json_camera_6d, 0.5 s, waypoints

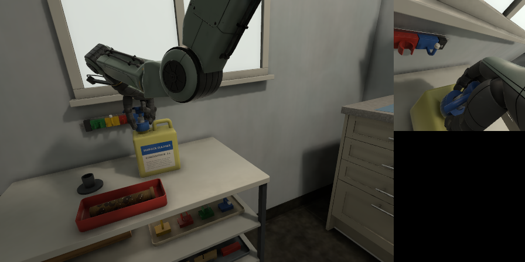R -214 -35 760, 8 94 33, 52 -32 79, 50, tips 21 21 149, 31 90 150, 8 90 150, -13 51 67. Camera 414, -8 -94 -33
{"arm": {"position": [-0.214, -0.035, 0.760], "rotation": [-0.852, -0.108, 0.513, 0.518, -0.321, 0.793], "gripper": 0.050, "thumb": [0.021, 0.021, 0.149], "index": [0.031, 0.090, 0.150], "middle": [0.008, 0.090, 0.150], "ring": [-0.013, 0.051, 0.067]}}

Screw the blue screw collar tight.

{"arm": {"position": [-0.214, -0.034, 0.760], "rotation": [-0.994, 0.054, 0.099, 0.075, -0.336, 0.939], "gripper": 0.060, "thumb": [0.020, 0.015, 0.149], "index": [0.031, 0.096, 0.150], "middle": [0.008, 0.095, 0.150], "ring": [-0.013, 0.049, 0.076]}}
